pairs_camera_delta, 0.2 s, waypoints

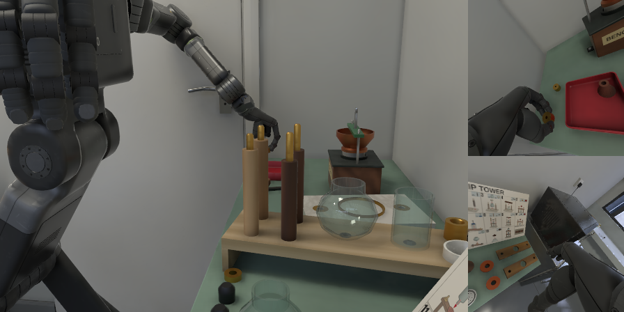R -112 -45 278, 3 96 27, 36 24 -90, 96, tips 15 -12 123, 21 106 124, 4 106 125, -13 107 122, -28 104 102. L 103 -27 1280, 6 95 31, -94 15 -30, 15, tips 16 -33 123, 23 -62 124, 6 -64 125, -10 -40 59, -21 -40 54. Base. Camera 377, -3 -96 -26

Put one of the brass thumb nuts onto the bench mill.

R: position x=+0 y=+0 z=+0 rotation rx=+0.1 ry=+0.0 rz=+0.1 | L: position x=+26 y=-26 z=-49 rotation rx=-0.1 ry=-4.4 rz=-1.3 grip=-15 thumb thumb_x=+2 thumb_y=-24 thumb_z=-10 index index_x=-2 index_y=+12 index_z=-4 middle middle_x=+0 middle_y=+13 middle_z=-6 ring ring_x=+0 ring_y=-1 ring_z=-2 little little_x=+1 little_y=+0 little_z=-1 | base forward=+0 left=+0 turn_left=+0.0
